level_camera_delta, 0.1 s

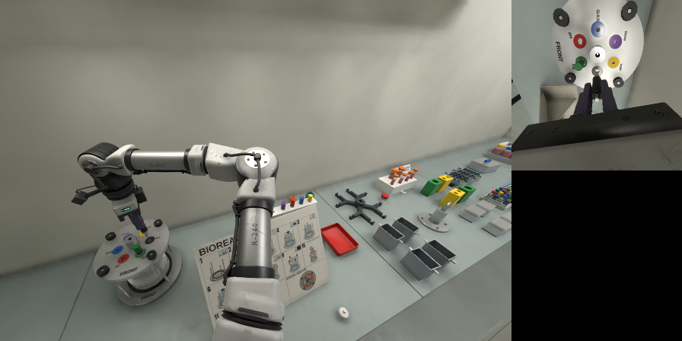R -358 426 345, 0 100 0, -59 0 81, 17. Base. Camera 700, 0 56 83, 100 0 0

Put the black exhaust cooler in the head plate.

R500509500500500500484 B500500500
